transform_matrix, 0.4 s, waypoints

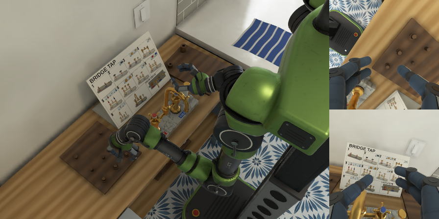R 439 1 363, 96 -6 -27, 3 -94 33, 39, tips 0 -29 145, 12 27 146, -12 28 146. L 441 342 172, 0 0 -100, 83 55 0, 46, tips 0 32 145, 12 -31 147, -12 -30 146. Base. Camera -10 644 1262, 35 -44 -83, -78 -62 0
right matrix: 0.274 0.030 0.961 0.439 0.327 -0.943 -0.063 0.001 0.905 0.331 -0.268 0.363; gripper: 0.039; thumb: 0.000 -0.029 0.145; index: 0.012 0.027 0.146; middle: -0.012 0.028 0.146
left matrix: -0.550 0.835 0.000 0.441 0.835 0.550 -0.001 0.342 -0.001 -0.001 -1.000 0.172; gripper: 0.046; thumb: 0.000 0.032 0.145; index: 0.012 -0.031 0.147; middle: -0.012 -0.030 0.146
base: 0.000 0.000 0.000

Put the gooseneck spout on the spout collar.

right matrix: 0.272 0.020 0.962 0.477 0.329 -0.941 -0.073 -0.086 0.904 0.337 -0.263 0.356; gripper: 0.037; thumb: 0.000 -0.028 0.146; index: 0.012 0.028 0.146; middle: -0.012 0.027 0.147
left matrix: -0.550 0.835 0.000 0.441 0.835 0.550 0.000 0.341 0.000 0.000 -1.000 0.173; middle: -0.012 -0.031 0.146
